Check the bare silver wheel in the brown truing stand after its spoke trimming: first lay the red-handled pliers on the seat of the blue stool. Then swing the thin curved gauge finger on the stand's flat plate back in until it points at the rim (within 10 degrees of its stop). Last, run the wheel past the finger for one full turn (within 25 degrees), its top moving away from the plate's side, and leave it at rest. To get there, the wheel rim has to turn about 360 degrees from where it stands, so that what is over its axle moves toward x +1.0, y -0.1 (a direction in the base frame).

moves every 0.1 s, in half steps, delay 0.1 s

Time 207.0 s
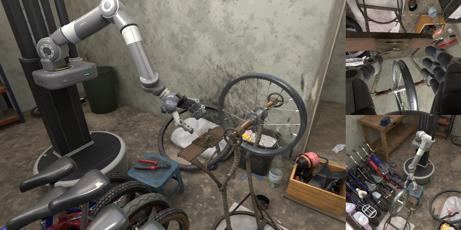C527 R518625471571567479547477585092t500441676i530556678m500556678r470557678e428503534

R513518486
R526534475
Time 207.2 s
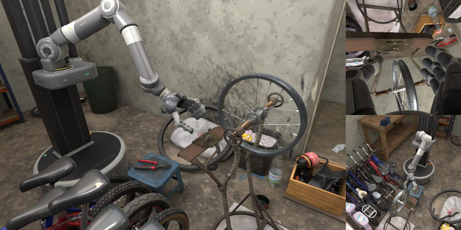C527 R518625471571567479547477585092t500441676i530556678m500556678r470557678e428503534

R531544470
R531538470
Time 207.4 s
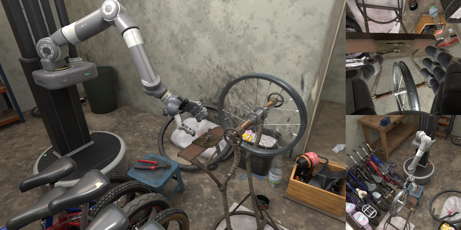C527 R521629468571567479547477585092t500441676i530556678m500556678r470557678e430508532

R535526471
R536512473
